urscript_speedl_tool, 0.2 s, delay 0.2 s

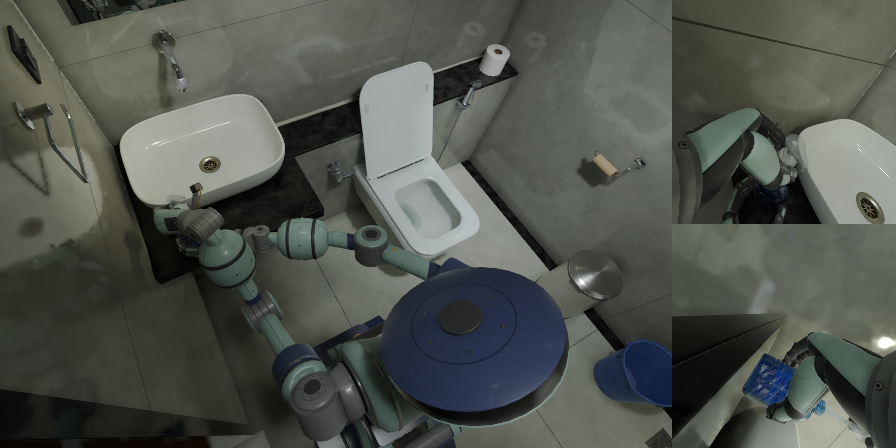R -373 1045 525, -80 13 59, -59 2 -81, 63, tips 15 9 125, 21 87 125, 4 87 125, -13 87 122. L -379 896 528, -13 70 70, 96 -8 26, 18, tips 16 -27 124, 24 -63 125, 6 -57 125, -10 -43 55. Camera 1094, 5 87 48, 100 -6 0

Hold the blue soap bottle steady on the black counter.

speedl(in_tool([0.000, 0.000, 0.000, 0.00, 0.00, 0.00]), a=5) # right
rq_move(127) # right
set_thumb([-0.002, 0.007, -0.006]) # right
set_index([0.000, 0.000, 0.000]) # right
set_middle([0.000, 0.000, 0.000]) # right
set_ring([0.000, 0.000, 0.000]) # right
speedl(in_tool([-0.069, -0.016, 0.063, 0.00, 0.00, 0.00]), a=5) # left
rq_move(247) # left
set_thumb([0.000, 0.000, 0.000]) # left
set_index([0.000, 0.000, 0.000]) # left
set_middle([0.000, 0.000, 0.000]) # left
set_ring([0.000, 0.000, 0.000]) # left
